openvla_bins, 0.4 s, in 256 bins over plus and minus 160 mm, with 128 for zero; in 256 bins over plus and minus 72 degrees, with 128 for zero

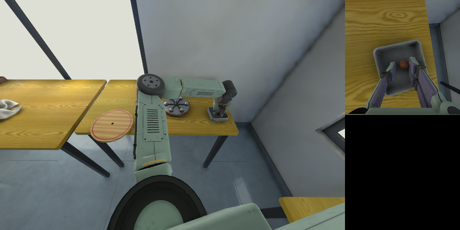R 300 -16 760, 18 41 90, 98 3 -21, 32. Base. Camera 580, 0 -67 -74

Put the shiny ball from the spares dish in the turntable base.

121 107 107 129 127 125 68 128 128 128
